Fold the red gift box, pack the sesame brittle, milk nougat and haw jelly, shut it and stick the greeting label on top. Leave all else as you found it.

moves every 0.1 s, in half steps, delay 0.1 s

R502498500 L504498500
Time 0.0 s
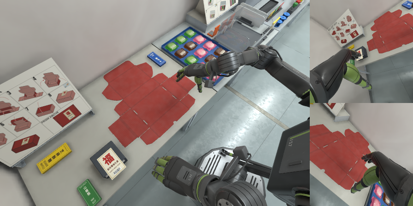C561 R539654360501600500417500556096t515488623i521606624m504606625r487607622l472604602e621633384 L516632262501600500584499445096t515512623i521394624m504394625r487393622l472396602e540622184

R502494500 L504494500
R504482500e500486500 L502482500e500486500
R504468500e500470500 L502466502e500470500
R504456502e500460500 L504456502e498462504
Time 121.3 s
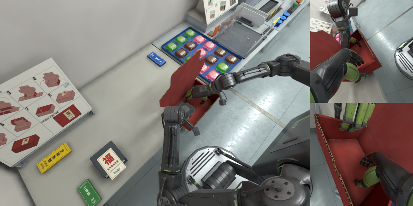C561 R557701362500600500401500512057t515511625i520583625m504583625r488583621l472585609e654643381 L536684329500600501432500427030t515476625i521431626m504431625r487430622l473429609e514657243

Rt503500500 L483482479
L483494481
L487506487
L494512494
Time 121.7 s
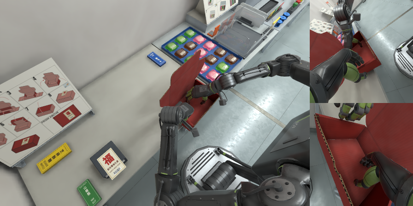C561 R557701362500600500401500512057t515511624i521584625m504583625r488583621l472585609e654643381 L533679326500600501432500427030t515476625i521431626m504431625r487430622l473429609e511655240

L498516498
L500516500
L500516500
Ri500499500 L500516498498500500500
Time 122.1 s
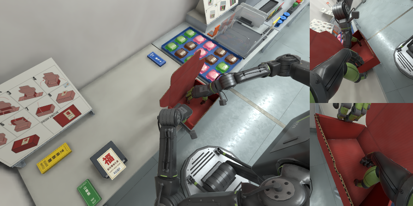C561 R558701362500600500401500512057t515511624i521584625m504583625r488583621l472585609e654643381 L532681325500600501432501427029t515476625i521432625m504431625r487430622l473429609e512655238

hold
Rt503499500 L498514498
Li500497501
Rt503499501 L494502498500500500500t500511500i500484501m500486501r500489500l500488500
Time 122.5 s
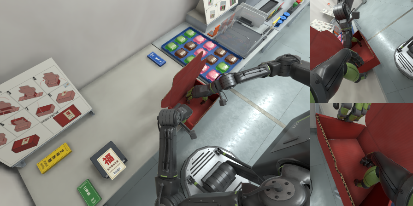C561 R558701362500600500401500512057t515511624i521584625m504583625r488583621l472585609e654643381 L532681325501600502432502427028t515476625i521433625m504432625r487430622l473429609e512655238

L486482499504500496500t500517499i500474500m500482500r500483500l500482500
R508524496498500494500i500498500 L470470493510498490500t500515500i500473499m501479500r500486500
Ri500499500m499504501 L451474472519498483500i500490499m500491499r500492500
L438486453525498477500i500503500m500499500
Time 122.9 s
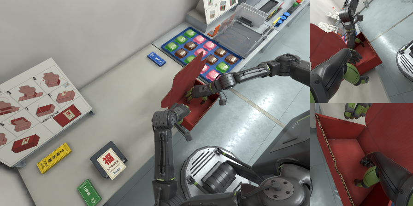C561 R557701363500600500401500512057t515510625i521583625m504582625r488583621l472585609e654643381 L528677324507599508433510427067t515491625i521407625m504411625r487415622l473411609e511654236

L432492447527496477500t500501500i500507501
L436494453523494477500
Rt503499500 L444496463519492475500i500502500m500501500
L455498480511488473500
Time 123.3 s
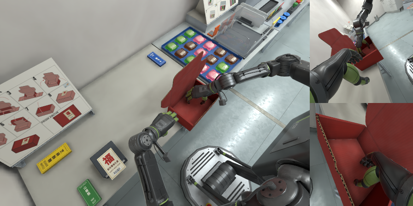C561 R557701362500600500401500512057t515511625i521583625m504583625r488583621l472585609e654643381 L514675314524593526440536429065t515493625i521413626m504413625r487413622l473411609e513652221

Rm500505502 L470498495503486470500
L482498505498484468500
L487500511494484468500
L489500514493484470500
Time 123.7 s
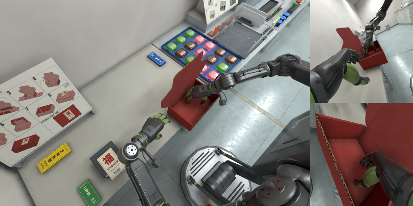C561 R557701362500600500401500512057t515511625i521583625m504583625r488583621l472585609e654643381 L508675313542585532458550424064t515493625i521413625m504413625r487413622l473411609e515654219

L489500514493484472500
L489498514493482470500
L491498516493482470500
Ri501499501 L491500514493482470500
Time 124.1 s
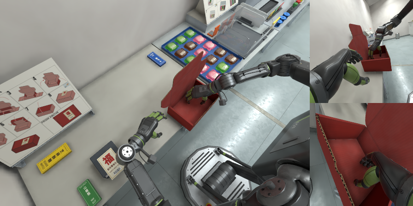C561 R557701362500600500401500512057t515510625i521583625m504582625r488583621l472585609e654643381 L506674316556575535481553417064t515493625i521413625m504413625r487413622l473411609e517656222

Rm500506502 L489500514493484470500
L491502514493484470500
L491500514493482470500
L491500512493482470500
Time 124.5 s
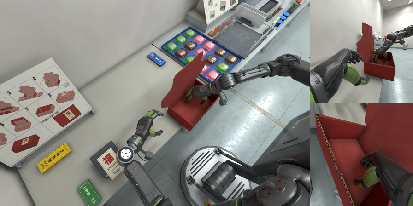C561 R557701362500600500401500512057t515511625i521583626m504583626r488583621l472585609e654643381 L505674319568562539504550413064t515493625i521413625m504413625r487413622l473411609e518658224

L489500512493484470500
Rm500506501 L491500512493484470500
Ri500499500 L491500514493482470500
L491500514493482470500
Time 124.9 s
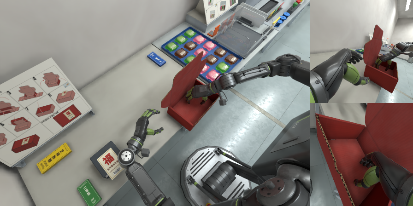C561 R557701362500600500401500512057t515511625i521583626m504583626r488583621l472585609e654643381 L503674322575548545526542413064t515493625i521413625m504413625r487413622l473411609e520660224

Ri500499499 L491500512493482470500
Rm500506501 L493502512493484470500
Rt503499499 L493502512493484470500
L493500514493482470500
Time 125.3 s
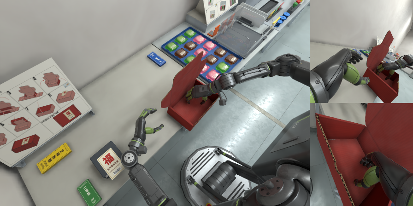C561 R557701362500600500401500512057t515511624i521583625m504583625r488583621l472585609e654643381 L501673325578532553546529416064t515493625i521413625m504413625r487413622l473411609e523662224

L493500514493482470500
L493500514493482470500
Rt502500501i500499501 L491500518493482470500
R508522496m500506502 L485500531489486477500
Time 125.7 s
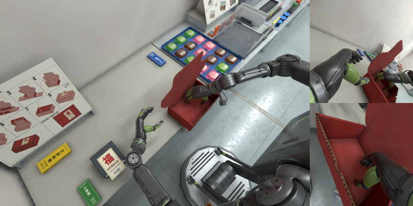C561 R557701362500600500401500512058t516510623i521583625m504583625r488583621l472585609e654643381 L499673328576517563562512422064t515493625i521413625m504413625r487413622l473411609e525664222

L474498551482494493500
Rt502500501 L473496567480500505500
L482496577483506513500
L507500572489508512500e469484557
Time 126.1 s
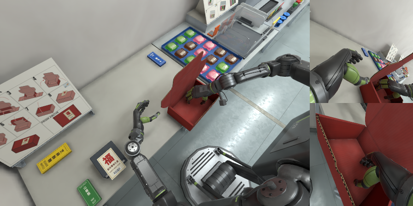C561 R557701362500600500401500512057t515511624i521583625m504583625r488583621l472585609e654643381 L495673340574522563565500424064t515493625i521413625m504413625r487413622l473411609e520661229

L535502556496506504500e492498534
L549502524500504498500e510508506
L549498490504506496500e515510479
L547498474504508498500
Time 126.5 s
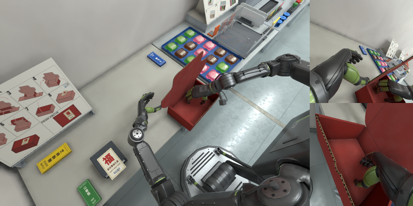C561 R557701362500600500401500512057t516511625i521583625m504583625r488583621l472585609e654643381 L502673349577525559561500421064t515492625i521413625m504413625r487413622l473411609e517660237

Rt501500500 L549496474502510496500
Rm500507502 L553490484502510494500t500503500
L554482495504512494500t502506500
L552472500504512494500t503508500
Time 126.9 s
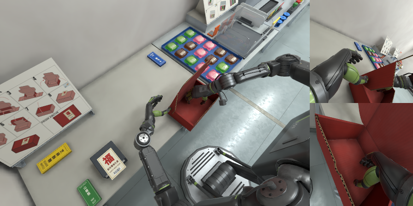C561 R557701362500600500401500512057t515510624i521582625m504582625r488583621l472585609e654643381 L512672344582521554555500417059t513488624i521413625m504413625r487413622l473411609e519661231

L548462506504512494500t503508500
L534468506502508496500t503507499
L516484505
L504496502t502502500
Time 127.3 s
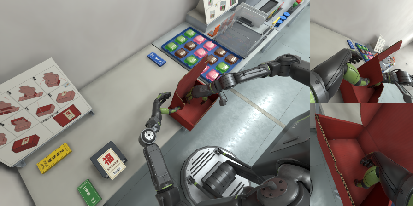C561 R557701362500600500401500512057t515510624i521583626m504583625r488583621l472585609e654643381 L520666345586518548549500413068t515496624i521413625m504413625r487413622l473411609e520661231

R508524496 Lt502500500
Rt501501500m499508502 Lt501499500
L504498504t500493500i500505500m500505500r500504500l500504500
Ri501500500 L506496506500498500500
Ri501500500m500508502 L508494508500496500500t499492501i500505500m500505500r500504500l500504500
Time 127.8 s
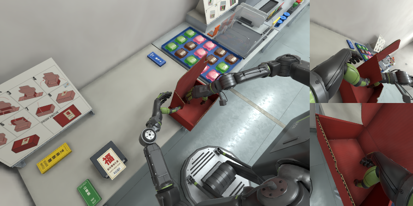C561 R557701362500600500401500512057t515510624i521583625m504583625r488583621l472585609e654643381 L521665345586517548549500413064t516495624i521416625m504416625r487415622l473414610e519661231

L510494508500496500500t499493501i500505500m500505500r500505500l500504500
L510494510500496500500t500494500i500505500m500505500r500505500l500504500
L510496510500496500500i500505500m500505500r500505500l500504500
L508494510500496500500t501496500i500505500m500505500r500505500l500504500
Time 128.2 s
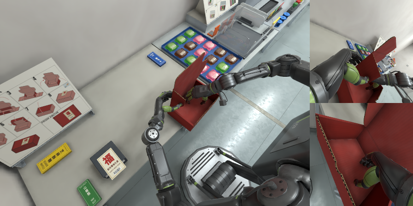C561 R558701362500600500401500512057t515511624i521583625m504583625r488583621l472585609e654643381 L523664347585518550551500414052t515489624i521422625m504422625r487421622l473419609e520661231

Rt502501501 L508496510500496498500t500495500i500505500m500505500r500506499l500504500
L508494510500494500500t501495500i500499500m500505500r500506499l500504500
L510494510500494500500t501499500i501500500m500501500r500506500l500505500
L508496510500494500500t502492500i500504500m500501500l500506500
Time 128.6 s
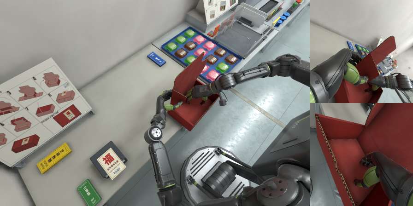C561 R557701362500600500401500512057t515511625i521583625m504583625r488583621l472585609e654643381 L524663349583517554554500416046t513487624i521425625m504427626r487428621l473424609e520662231

L507498512
L507496512500496500500t502492499i500505499m500502499l500504500
Ri499500500 L505496514500494500500t502493499i500505499m500504499r500502499l500504500
L505496514500494500500t502493499
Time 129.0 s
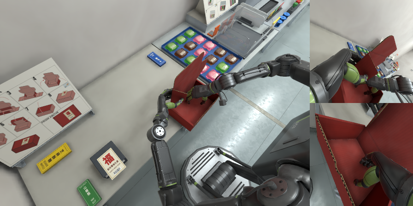C561 R557701362500600500401500512057t515511625i521583625m504583625r488583621l472585609e654643381 L525663351581517556557500418038t514482624i521429625m504428625r487430622l473430609e520662231

Rt501500500 L505496512500494500500t501495500r500501500
L503498512500492500500t501495500i500503500m500502500l500502500
L503500512500490500500i500503500m500502500
L505500512500488500500t502495499i500503500m500503500r500501500l500502500
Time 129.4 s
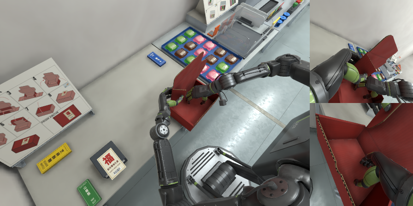C561 R557701362500600500401500512057t515511625i521583625m504583625r488583621l472585609e654643381 L526662354578517561562500421030t514477624i521432625m504432625r487432622l473433609e519661232

Rt502500500 L505500512498488500500i500503500l500502500e486486497
L504500510500490498500t501495499i500503500m500503500l500503500e486486497
Ri501500500 Lt501494500i500503500r500501500e494494500
Rt502500500 L500500502500498500500t501493499i500504499m500503500
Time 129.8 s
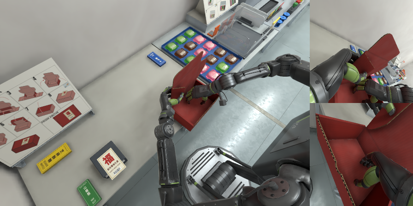C561 R557701362500600500401500512057t515511625i521583625m504583625r488583621l472585609e654643381 L527662356573517566567500426024t515474623i521435625m504435625r487433622l473436609e517659231

Rm501507502 Lt501493499i500505499m500503500r500501500l500502500
Lt501492499i500506499m500504500r500502500l500503500
Lt501491498i500507498m500504499
Rt501500500 Lt501490498i500507499m500504499l500503500
